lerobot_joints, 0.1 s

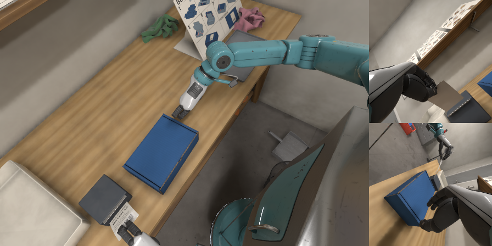R joints 46 42 -51 103 73 -56 -57, 491 -129 1007, 42 5 -91, -3 100 4, 38, tips 15 20 124, 21 74 125, 4 74 125. L joints -32 5 3 128 -126 -2 131, 389 252 1023, 84 0 -55, -55 0 -84, 0, tips 15 -42 123, 22 -52 125, 4 -52 125. Torso joints 418. Base. Camera 210 173 1628, 34 -36 -87, -81 -58 -8
{"right_j1.pos": 46.5, "right_j2.pos": 42.1, "right_j3.pos": -51.5, "right_j4.pos": 102.6, "right_j5.pos": 73.1, "right_j6.pos": -56.0, "right_j7.pos": -56.9, "right_grip.pos": 40, "right_thumb_x.pos": 15.1, "right_thumb_y.pos": 20.2, "right_thumb_z.pos": 124.5, "right_index_x.pos": 21.1, "right_index_y.pos": 73.6, "right_index_z.pos": 125.2, "right_middle_x.pos": 4.3, "right_middle_y.pos": 73.7, "right_middle_z.pos": 125.2, "left_j1.pos": -32.2, "left_j2.pos": 5.3, "left_j3.pos": 2.7, "left_j4.pos": 128.2, "left_j5.pos": -125.5, "left_j6.pos": -1.6, "left_j7.pos": 131.3, "left_grip.pos": 0, "left_thumb_x.pos": 15.4, "left_thumb_y.pos": -42.4, "left_thumb_z.pos": 122.9, "left_index_x.pos": 21.9, "left_index_y.pos": -51.6, "left_index_z.pos": 124.6, "left_middle_x.pos": 4.4, "left_middle_y.pos": -52.0, "left_middle_z.pos": 124.7, "t1.pos": 417.8, "forward.pos": 0.0, "left.pos": 0.0, "turn_left.pos": 0.0}

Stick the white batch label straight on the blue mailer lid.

{"right_j1.pos": 46.5, "right_j2.pos": 42.1, "right_j3.pos": -51.5, "right_j4.pos": 102.6, "right_j5.pos": 73.1, "right_j6.pos": -56.1, "right_j7.pos": -56.9, "right_grip.pos": 40, "right_thumb_x.pos": 15.2, "right_thumb_y.pos": 19.9, "right_thumb_z.pos": 124.5, "right_index_x.pos": 21.4, "right_index_y.pos": 74.5, "right_index_z.pos": 125.4, "right_middle_x.pos": 4.3, "right_middle_y.pos": 74.2, "right_middle_z.pos": 124.9, "left_j1.pos": -32.1, "left_j2.pos": 5.5, "left_j3.pos": 2.5, "left_j4.pos": 128.0, "left_j5.pos": -125.5, "left_j6.pos": -1.9, "left_j7.pos": 131.4, "left_grip.pos": 0, "left_thumb_x.pos": 18.9, "left_thumb_y.pos": -68.2, "left_thumb_z.pos": 109.8, "left_index_x.pos": 19.2, "left_index_y.pos": -33.4, "left_index_z.pos": 114.8, "left_middle_x.pos": 4.9, "left_middle_y.pos": -41.4, "left_middle_z.pos": 118.9, "t1.pos": 417.8, "forward.pos": 0.0, "left.pos": 0.0, "turn_left.pos": 0.0}
